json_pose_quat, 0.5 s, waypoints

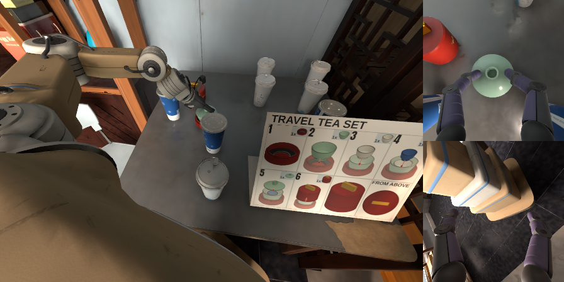R 173 -283 723, -28 60 -75, 75 -35 -56, 126, tips 0 -74 146, 0 74 147. L 489 396 845, 62 -1 -79, -2 -100 0, 42, tips 0 28 146, 0 -31 146. Base. Camera 87 47 1287, 49 39 -78, 62 -78 0
{"right": {"position": [0.173, -0.283, 0.723], "rotation": [0.353, -0.822, -0.446, -0.020], "gripper": 0.126, "thumb": [0.000, -0.074, 0.146], "index": [0.000, 0.074, 0.147]}, "left": {"position": [0.489, 0.396, 0.845], "rotation": [0.002, 0.945, -0.010, 0.327], "gripper": 0.042, "thumb": [0.000, 0.028, 0.146], "index": [0.000, -0.031, 0.146]}, "base": [0.000, 0.000, 0.000]}

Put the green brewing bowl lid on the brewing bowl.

{"right": {"position": [0.172, -0.283, 0.723], "rotation": [0.353, -0.822, -0.446, -0.021]}, "left": {"position": [0.490, 0.396, 0.888], "gripper": 0.036, "thumb": [0.000, 0.026, 0.146], "index": [0.000, -0.026, 0.146]}}
